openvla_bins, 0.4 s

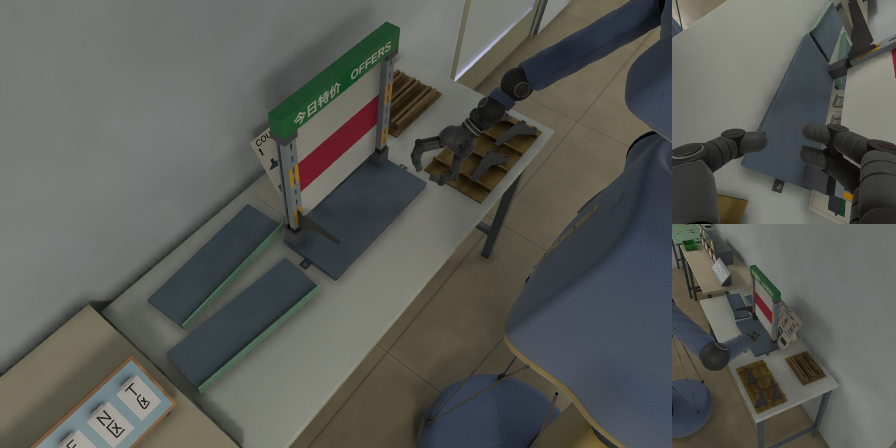R 261 -150 1687, -65 64 42, -76 -55 -34, 38, tips 0 -31 159, 15 30 160, -15 30 160. Base. Camera 1399, -1 -58 -81

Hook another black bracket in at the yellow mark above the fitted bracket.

187 104 154 137 186 123 64 128 128 128 128 128 128 128 128 128 128 128 128
